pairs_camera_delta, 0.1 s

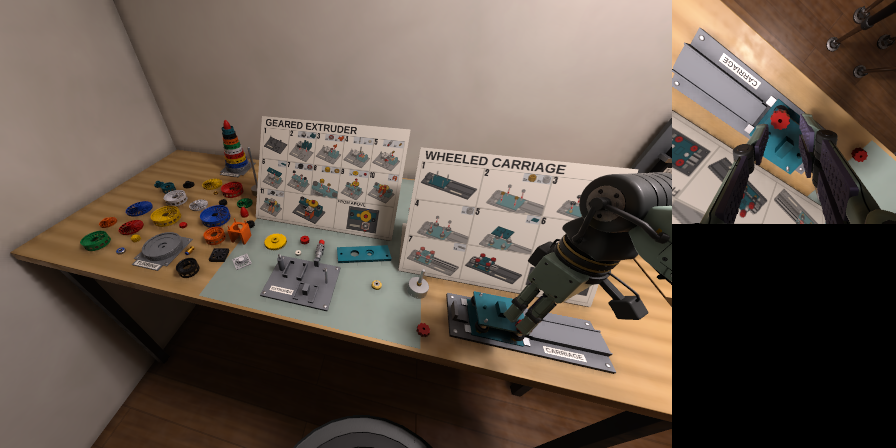R 345 160 466, 0 75 66, -91 27 -32, 36. Base. Camera 522, 0 -76 -65

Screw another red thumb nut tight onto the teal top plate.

position x=-35 y=-29 z=+4 rotation rx=+0.0 ry=-11.4 rz=-9.8 | base forward=+0 left=+0 turn_left=+0.0
